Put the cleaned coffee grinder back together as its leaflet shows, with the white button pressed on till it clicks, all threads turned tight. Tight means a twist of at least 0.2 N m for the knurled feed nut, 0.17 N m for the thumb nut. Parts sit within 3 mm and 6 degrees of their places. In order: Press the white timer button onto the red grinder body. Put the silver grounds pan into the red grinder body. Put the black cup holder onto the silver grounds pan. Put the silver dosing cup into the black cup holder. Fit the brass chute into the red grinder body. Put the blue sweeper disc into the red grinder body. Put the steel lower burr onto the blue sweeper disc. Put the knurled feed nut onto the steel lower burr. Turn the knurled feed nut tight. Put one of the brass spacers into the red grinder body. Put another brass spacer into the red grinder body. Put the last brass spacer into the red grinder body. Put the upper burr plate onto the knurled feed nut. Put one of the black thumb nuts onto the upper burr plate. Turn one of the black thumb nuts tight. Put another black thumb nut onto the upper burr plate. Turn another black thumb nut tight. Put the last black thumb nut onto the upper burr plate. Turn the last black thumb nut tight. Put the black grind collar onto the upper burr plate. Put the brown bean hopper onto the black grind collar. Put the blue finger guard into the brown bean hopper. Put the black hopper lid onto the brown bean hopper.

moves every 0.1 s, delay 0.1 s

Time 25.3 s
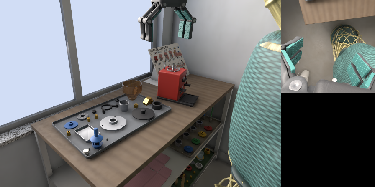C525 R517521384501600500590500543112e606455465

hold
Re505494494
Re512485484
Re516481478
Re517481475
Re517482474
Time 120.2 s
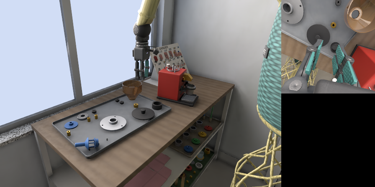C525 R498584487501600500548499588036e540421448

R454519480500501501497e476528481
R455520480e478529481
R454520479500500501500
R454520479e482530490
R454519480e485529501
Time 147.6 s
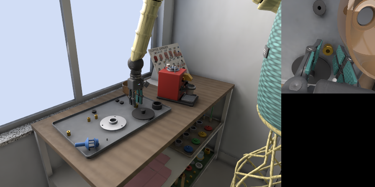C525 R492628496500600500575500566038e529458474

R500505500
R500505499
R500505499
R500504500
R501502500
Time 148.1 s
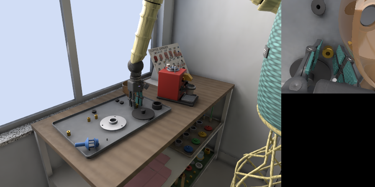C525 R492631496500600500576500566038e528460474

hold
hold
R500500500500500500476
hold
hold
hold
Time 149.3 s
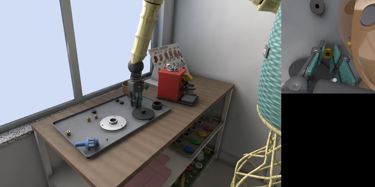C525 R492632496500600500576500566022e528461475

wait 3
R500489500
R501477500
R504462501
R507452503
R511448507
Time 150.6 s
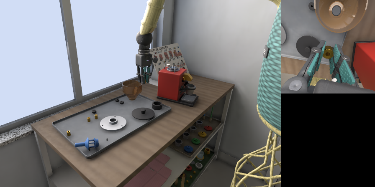C525 R504593504499600500575500566022e546429475

R535463522
R535464522
R536467523
R538470524500499499500
R541476526
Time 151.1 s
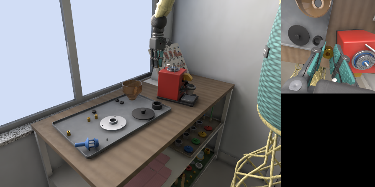C525 R524574517500600500575500566022e566411480

R543484528
R544495529
R543505527
R531513519
R517516511
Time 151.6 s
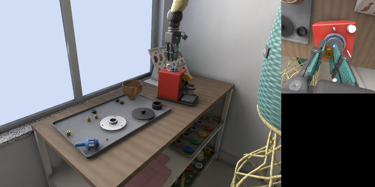C525 R547570532500600500575500566022e585405490

R506510504
R501502500
R500499499500500500500
hold
hold
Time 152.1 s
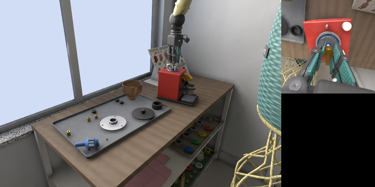C525 R550574533500600500575500566022e585408494

R500501500
R500502499
R500502498
R500502499
R500503500
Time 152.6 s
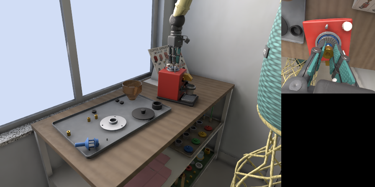C525 R550575533500600500575500566022e585409494

R500504500
R500505499
R500504499
R500504499
R500504499
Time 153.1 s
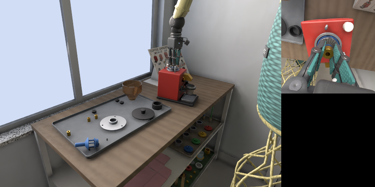C525 R550578533500600500575500566022e584410496

R500505500
R500505500
R500499499
hold
hold
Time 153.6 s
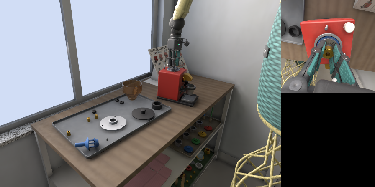C525 R550579533500600500575500566022e583412496

hold
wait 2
R500499500500504500500
R500499500500524500500
R500499500500545500500
R500499500500554500500
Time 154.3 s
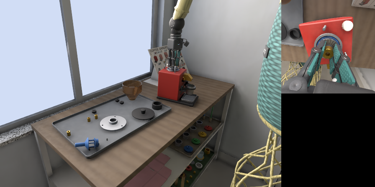C525 R550579533500600500580500561022e581411495

R500499500500556500500
R500499500500556499500
R500499500500553499510
R500498500501533499509
R500498500501507499500
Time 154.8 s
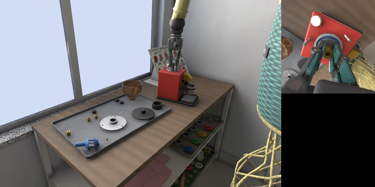C525 R550579534499600499589500455027e568413485

R500498499500476500500
R501499500500452500500
R502500501500443500500
R500500500500442500500
R499500499500442500500
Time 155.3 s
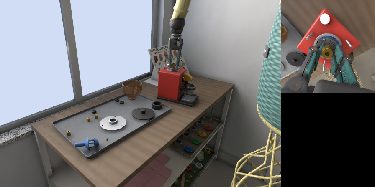C525 R550578534500600500600500492031e574411489

R499500499500442500500
R500499499500442500500
R501500500500442500500
R500500499499442500500
R500500499499442500500
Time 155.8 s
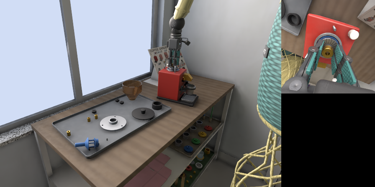C525 R550579534500600500540500591031e589412500

R500500500500442500500
R500500500500443500500
R499499499500443501500
R500500499500442501500
R501500500500442500500e539519527
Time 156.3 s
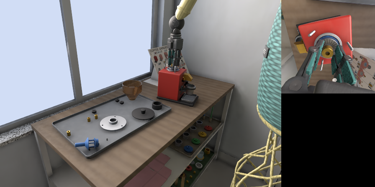C525 R550578533500600500436500577031e606416513

R500500500500442500500
R499500499500442500500
R499500499500442500500
R500500499500443500500e532525520
R500500499500444500500
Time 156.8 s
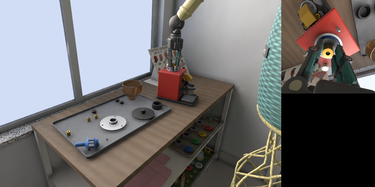C525 R550579534500600500403500475031e626428526

R500500499499446500500
R500499499499448500500e524523514
R500500499500463500500
R500500500500485500500
R499499499500497500500
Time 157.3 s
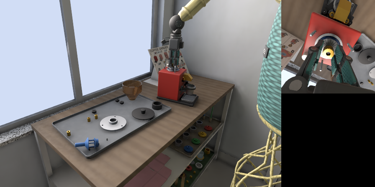C525 R550579534500600500463500407031e639439534

hold
hold
hold
R500500499500500500483
R500500499
